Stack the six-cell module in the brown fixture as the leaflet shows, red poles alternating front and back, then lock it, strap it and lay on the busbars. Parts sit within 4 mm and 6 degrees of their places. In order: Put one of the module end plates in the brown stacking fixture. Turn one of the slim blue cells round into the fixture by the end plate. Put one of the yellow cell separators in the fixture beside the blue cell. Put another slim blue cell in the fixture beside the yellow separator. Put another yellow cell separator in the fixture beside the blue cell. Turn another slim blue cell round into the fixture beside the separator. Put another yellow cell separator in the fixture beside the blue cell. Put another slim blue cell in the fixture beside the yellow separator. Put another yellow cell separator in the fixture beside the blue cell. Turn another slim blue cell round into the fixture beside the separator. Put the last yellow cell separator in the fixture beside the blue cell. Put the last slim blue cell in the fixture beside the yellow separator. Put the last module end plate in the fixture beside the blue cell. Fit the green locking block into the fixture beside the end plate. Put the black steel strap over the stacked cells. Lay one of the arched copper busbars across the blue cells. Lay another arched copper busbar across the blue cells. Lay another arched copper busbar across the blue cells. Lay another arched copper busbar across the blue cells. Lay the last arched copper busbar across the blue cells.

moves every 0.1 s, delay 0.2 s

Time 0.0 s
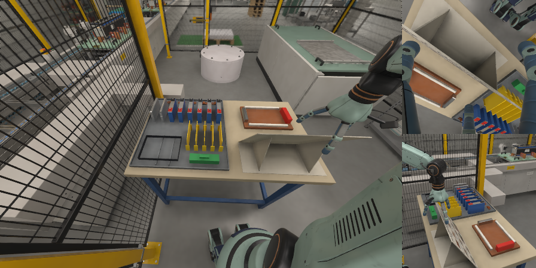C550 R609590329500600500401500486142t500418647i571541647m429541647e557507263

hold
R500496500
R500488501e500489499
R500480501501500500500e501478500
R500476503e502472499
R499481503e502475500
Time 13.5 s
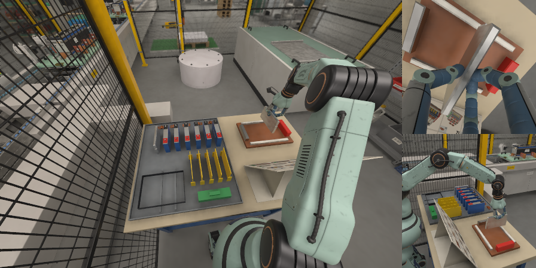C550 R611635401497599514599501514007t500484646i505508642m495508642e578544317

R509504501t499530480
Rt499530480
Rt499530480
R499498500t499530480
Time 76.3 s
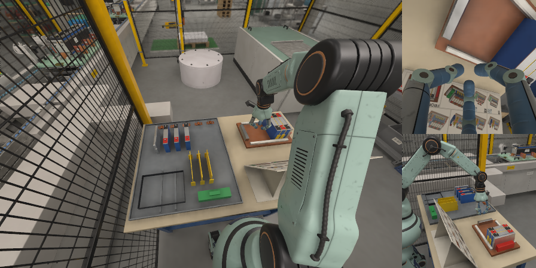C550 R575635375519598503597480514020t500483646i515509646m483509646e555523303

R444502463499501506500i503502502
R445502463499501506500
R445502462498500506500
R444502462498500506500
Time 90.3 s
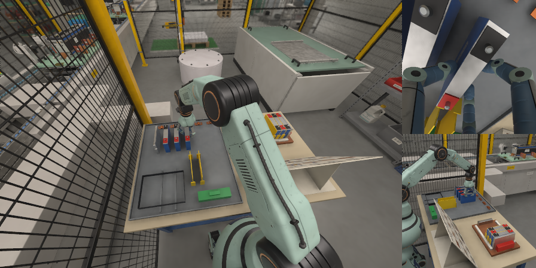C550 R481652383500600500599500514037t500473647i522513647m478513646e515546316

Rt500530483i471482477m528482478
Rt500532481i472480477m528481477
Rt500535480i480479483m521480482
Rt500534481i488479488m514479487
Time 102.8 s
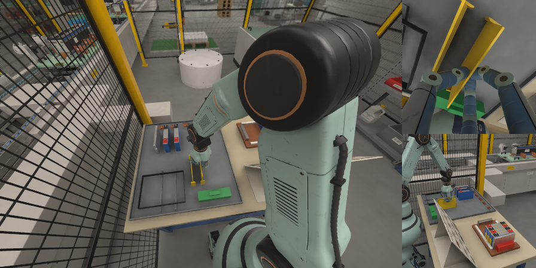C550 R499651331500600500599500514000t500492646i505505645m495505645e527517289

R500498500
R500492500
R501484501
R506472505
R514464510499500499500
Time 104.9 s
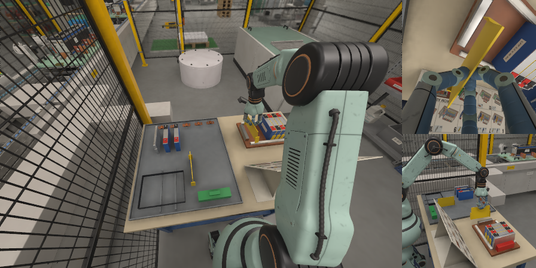C550 R577632385522597496597478515000t500492646i506505645m496505645e556532313

R530518522501499496500
R518512513
R507506506
hold
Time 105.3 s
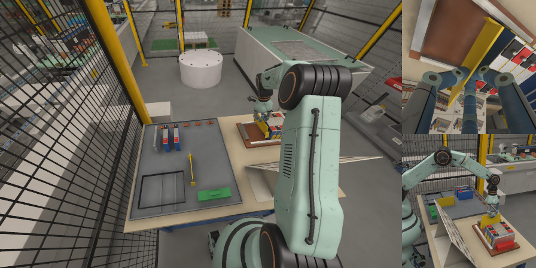C550 R593639396527596496595474516000t500492646i506505645m496505645e561543322

hold
hold
hold
hold
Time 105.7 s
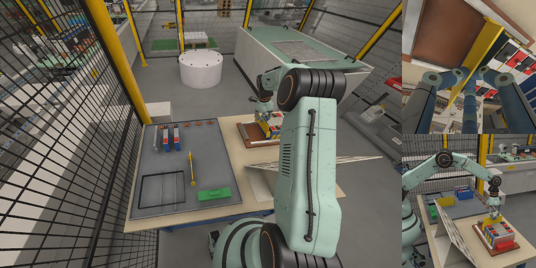C550 R594640397528596497595473516000t500492646i506505645m496505645e562544322

R500501500
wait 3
R501503499500502500500
R501506499501504501500
R501508499
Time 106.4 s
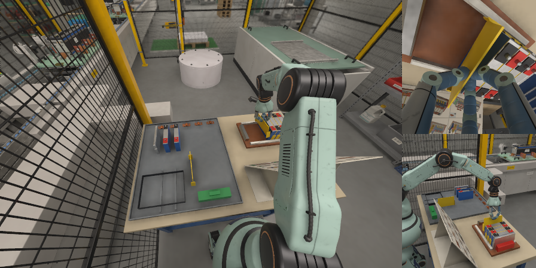C550 R594641397528596497595473516000t500492646i506505645m496505645e562544322

R500508500
R500507501
R500507502
R500507501
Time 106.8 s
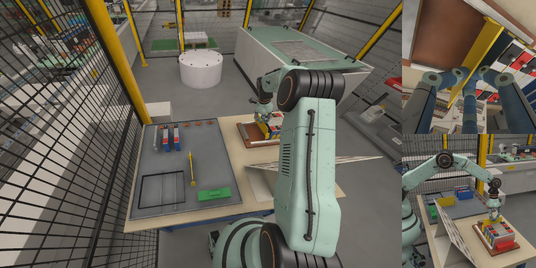C550 R594644397527596497596474512000t500492646i506505645m496505645e562545323

R500506500501500500500
R502504497504500501500
R504503495506500501500
R506502496
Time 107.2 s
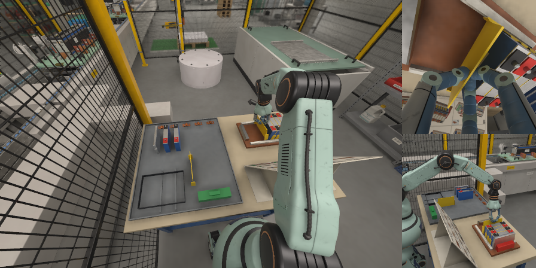C550 R594647397527596498596474512000t500492646i506505645m496505645e563545323

R506501499502500500500
R505501501
R504501500
R502502500
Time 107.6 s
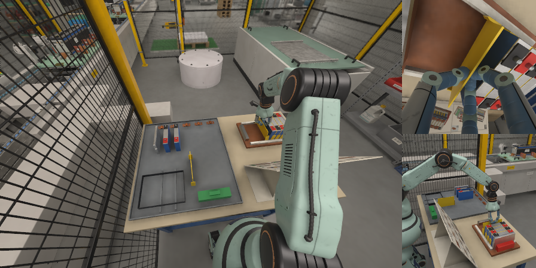C550 R597648396526596503596474511000t500492645i506505645m496505645e564543321

R501502500t500522485i475484478m525483477
R500502500t500508496i490494494m510494494
Rt500499500i501500500m499500500
Rt500497500i502502500m497501500
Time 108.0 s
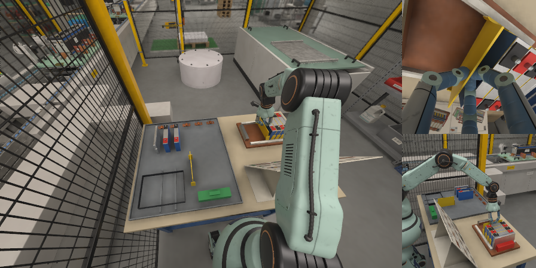C550 R598648397526596503596474510000t500492646i506505645m495505645e564544322

Rt500495500i504502500m496502500
Rt500493500i506502500m493503500
Rt500492500i506502501m492503501
Rt500496500
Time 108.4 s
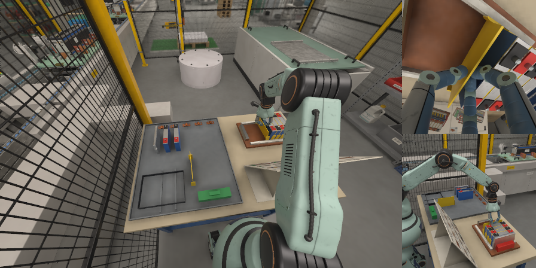C550 R597649396526596503596474510007t500488646i509507645m492507646e564544322

Ri503501501m496500500
Ri503501501m499500500
Ri503501501
hold
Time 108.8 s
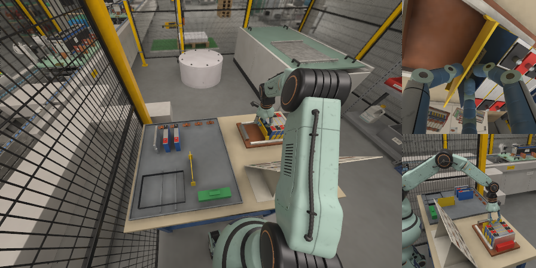C550 R597649396526596503596474511018t500482646i514508646m485509646e564544322

Ri502502501
R500500500500500499500
R499497500501500494500
R499493500502500488500
R499491500502500484500
R499492499502500484500t500500501i499499500
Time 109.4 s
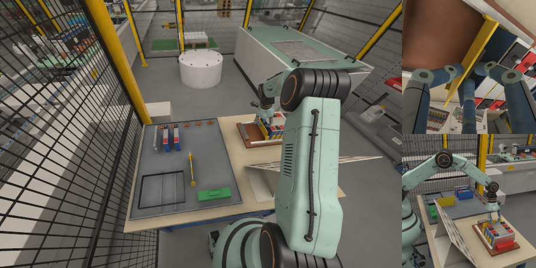C550 R597648396532595504594468510020t500482646i516509647m485509646e562542321

R502494501502499485500
R505495501502499488500
R507498501501500492500
R508498501
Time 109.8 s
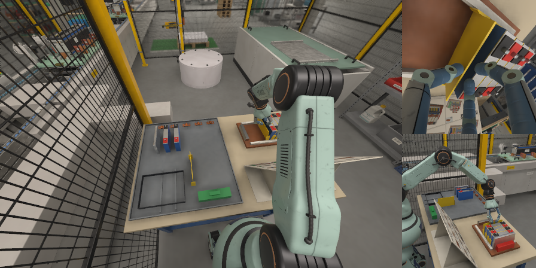C550 R599644397552585507585447510019t500482647i515509647m485509646e557541321

R504494501499500502500
R500488500499500507500
R496484499499500511500
R493483499498500512500t500495500i505503500m495502501
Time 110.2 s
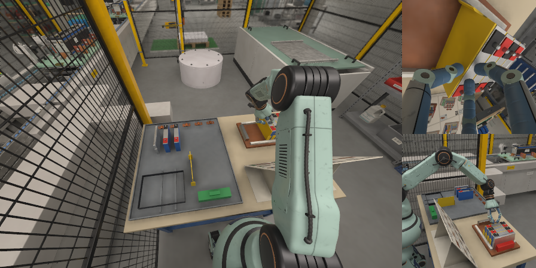C550 R601642397554584507583446510019t500482647i515509647m485509646e558541320

R488489499496495508500t500484500i514508500m485508501
R480494498494489504500m486508500
R463496495490478503500
R448496493486469503500
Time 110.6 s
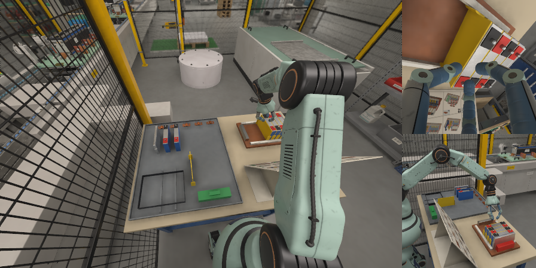C550 R596636396542591506589458516036t500473647i522513647m478513647e558537318

R439497492484462503500
R435499492483459504500
R432500492484458504500
R431501491485457505500
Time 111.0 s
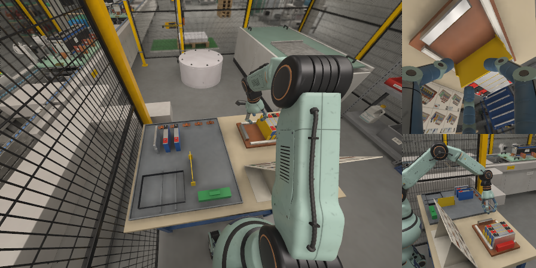C550 R573635394535593505571470564051t500466647i529516647m471517647e548533315

R432502491485457505500
R432501491486456505500
R433502491488456505500
R432502491489456506500
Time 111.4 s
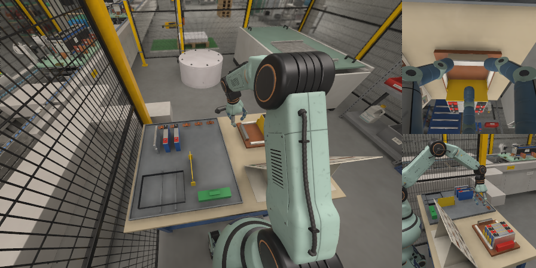C550 R544635390527596503518492598051t500466647i529517647m471517647e538533313

R432502491490455506500
R433501492491455506500
R432502491492455506500
R432502492493456506500
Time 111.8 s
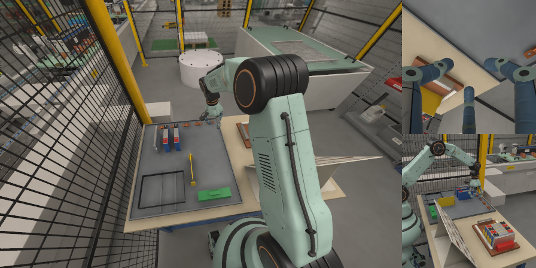C550 R514636386517598503453506588051t500466647i529517647m471517647e527535312

R432504491494455506500
R433506492495455506500
R438510492497458506500
R445512493498463506500
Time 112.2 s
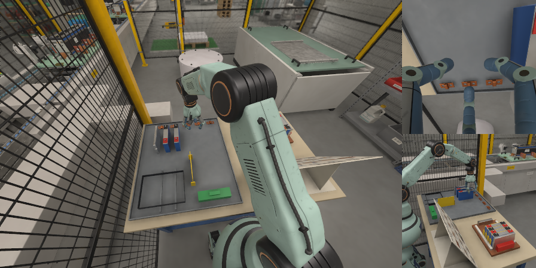C550 R484637382508600501408507538051t500466647i529517647m471517647e515541312

R461510495499473504500
R475508497499483503500
R489504499500492502500
hold
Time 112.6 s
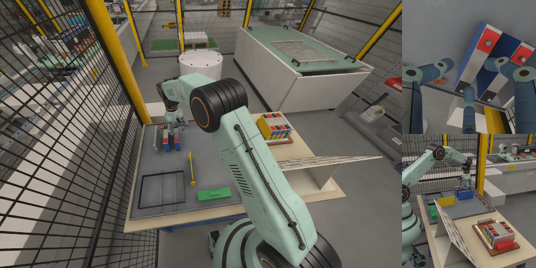C550 R463642380502600500400502490051t500466647i529517647m471517647e507548313

hold
hold
R501509501500501501500
R502518502
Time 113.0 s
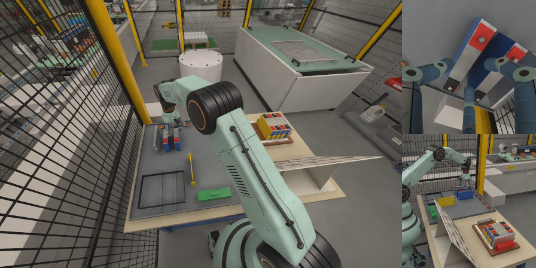C550 R461642380501600500401501486051t500466647i529517647m471517647e506548313

R502523502500500501500
R501521501
R500512500
hold
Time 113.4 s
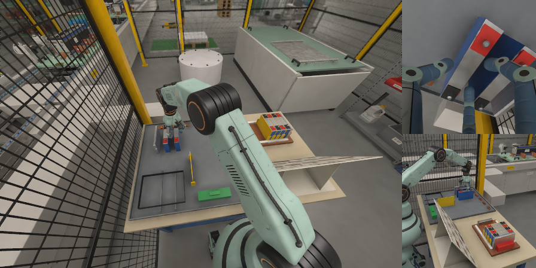C550 R462649380499600500401499486051t500466647i529517647m471517647e506551314

hold
Rt500507500i494497500m505497500
Rt500513500i489494500m510494500
Rt500513500i489494500m510494500
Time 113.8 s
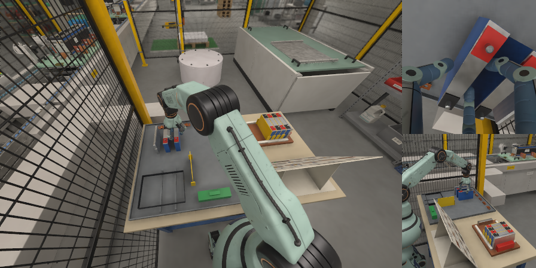C550 R462652380499600500401499486050t500467647i528516647m471517647e506552315

Rt500503500m510494500
Rt500500499i494496499m499500500
Rt500511496i491493495m507494496
R500501500t500524490i479486487m520487488
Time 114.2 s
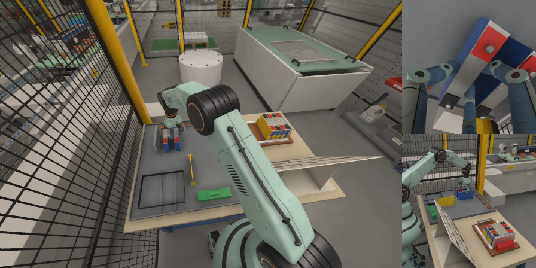C550 R462652380499600500401499486034t500473648i520513648m480513648e506552315

Rt500534482i469480476m532480477
Rt500536479i469477474m531478475
Rt500536478i479477480m521478481
Rt500533481i486477485m514478486
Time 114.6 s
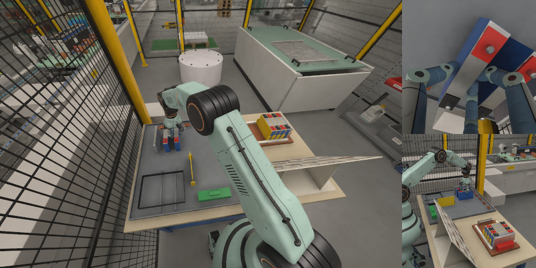C550 R462652380500600500401500486018t500475647i506512642m494512641e506552315

Rt500533482i488477486m512478487
Rt500532482i489477487m511478488
Ri490477488m510478488
Ri491477489m508478489
R500495500t500532483i492477490m507478490
R500488500i493477490m506478490
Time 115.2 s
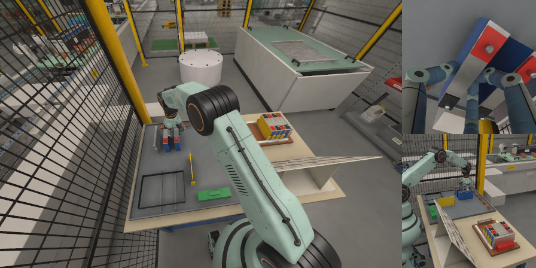C550 R462652380500600500401500486018t500475647i506511642m493511642e506552315

R504476501500501500500i494477490
R512463501500503500500t500532483i496477491m504478492
R526457503500508500500t500531483i498477492m502479492
R542462505500516499500i500478493m501479493
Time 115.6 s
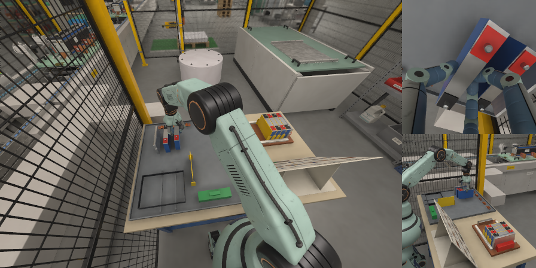C550 R464643380499600500401499488018t500474648i506511642m493510642e509547313

R554474507501528497500i501478494m500479494
R561487508501541496500
R564495508501549496500
R564497508502552495500
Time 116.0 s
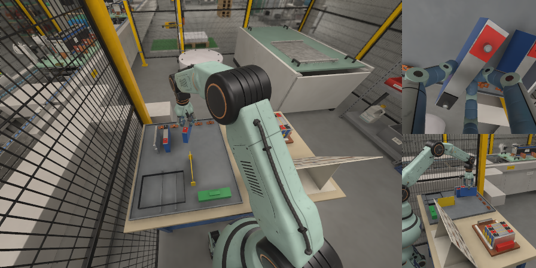C550 R486633383502600501404502529018t500473648i506510643m492510642e520537311

R564497508503552495500
R563497508504552495500
R564498507505553495500
R564498507506553495500
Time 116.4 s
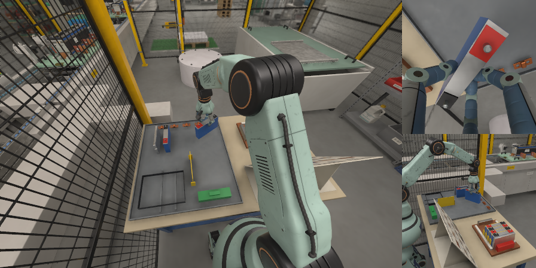C550 R514632387509600501454503589018t500473648i507510643m492510643e531532311

R564497508507552496500
R564497508508552496500
R564498508509552496500
R564498508510552496500
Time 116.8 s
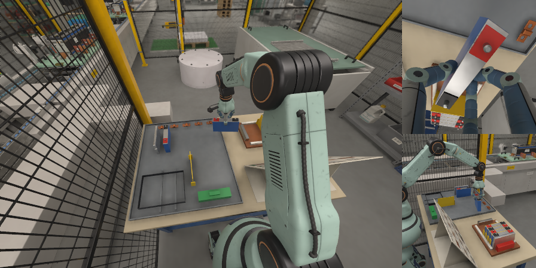C550 R542632390515599501531494595018t500473648i507509643m492509643e542531312

R563500508510550496500
R563504508510546496500
R562509508509539497500t500533482i501480494m499480494
R555514507507529497500
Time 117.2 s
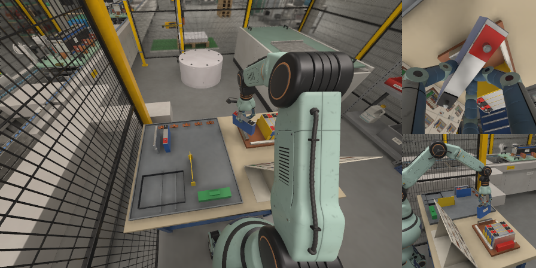C550 R571634393522598502586480547018t500473648i507509643m492509643e552533315

R544515505505520498500
R528511504503511499500t500534481i501479494m500480494
R515505502502506499500
hold
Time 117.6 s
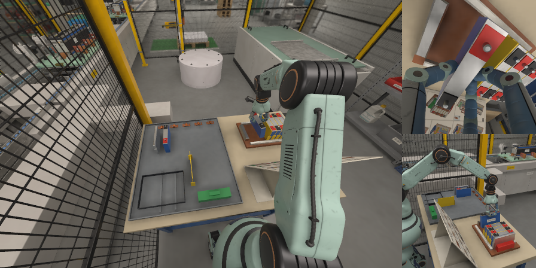C550 R590640396524597501596476515018t500473648i507509643m492509643e561539319

hold
hold
hold
R501502500500499501500
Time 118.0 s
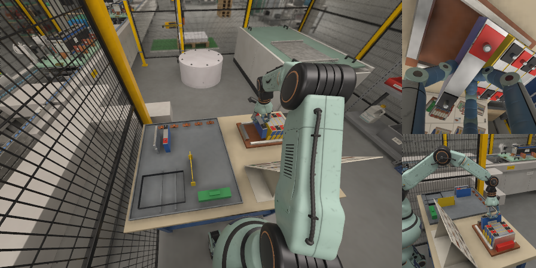C550 R591641396525597502596475513018t500473648i507509643m492509643e561540319

R502506500
R503510500500499501500
R503511500
R505508500
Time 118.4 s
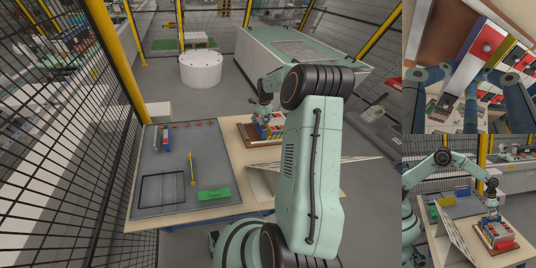C550 R592644396524597502596476514018t500473648i507509643m492509643e562541320

R507504500
R507500501
R505499501
R503499500
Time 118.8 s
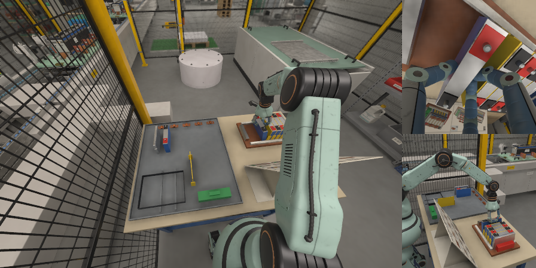C550 R595648396524597502596476514018t500473648i507509643m492509643e564543321

R501501500t500526488i499486496m502487496
R500501499t500509497i500496499m501496499
Rt500499500i501500500m499500500
R500500500t500497500i503501500m497501500
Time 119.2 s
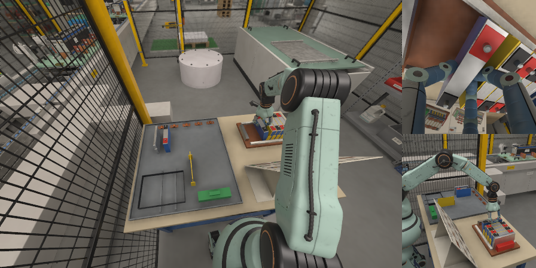C550 R596648397524597502596476514019t500472648i507510643m492510643e564544322

Rt500495499i505502500m495502500
Rt500495498i516506502m485505502
Ri517505503m484505503
Rt500502499
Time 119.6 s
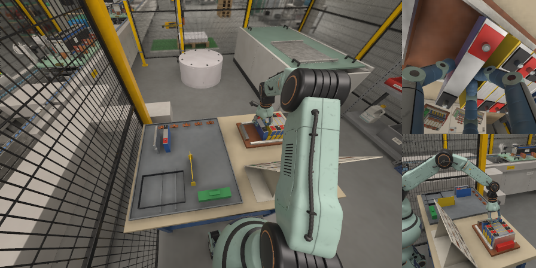C550 R596648397524597502596476514029t500467647i512512643m487512643e564544322

Rt500504500i507501502m494501502
Ri504501501m497501501
Ri503501501m497501501
Rt500501500i503501501m498501501
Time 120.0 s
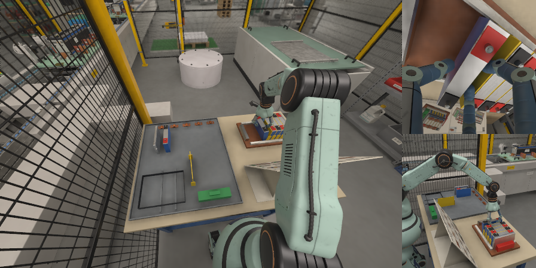C550 R596648397524597502596476514043t500469646i525515646m475514646e564544322

hold
Ri502501501m498501501
R500497500501500498500m498501501
R500494500501500496500i501501501
R500493500501500496500
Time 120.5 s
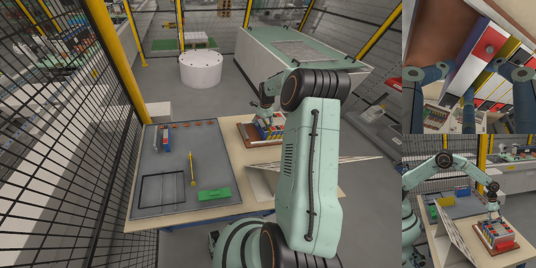C550 R596648397525597503596475514045t500470647i527515647m473514647e564543321

R500494500500500496500i499500500m501501500
R502494500500500497500
R504494501
R503492501i499500499
